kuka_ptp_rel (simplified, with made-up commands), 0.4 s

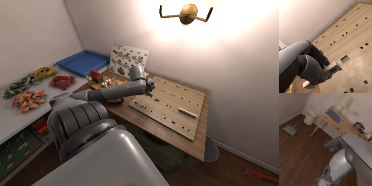R joints 82 120 -67 119 -101 95 -95, 421 -437 340, 0 0 -100, 36 -93 0, 96, tips 17 -13 122, 29 106 123, 6 107 125, -18 107 121. L joints -24 61 10 139 35 -76 51, 435 386 149, 0 -1 -100, -95 -31 1, 7, tips 17 -35 123, 25 -58 125, 6 -59 125, -14 -42 56. Torso joints 657. Base. Head 52 46. Camera 100 63 614, 43 55 -72, 78 -62 0

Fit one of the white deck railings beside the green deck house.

L: PTP_REL {A1 -5.83, A2 -2.60, A3 18.98, A4 -5.56, A5 14.29, A6 0.33, A7 -15.75}
L: GRIP(0.0)
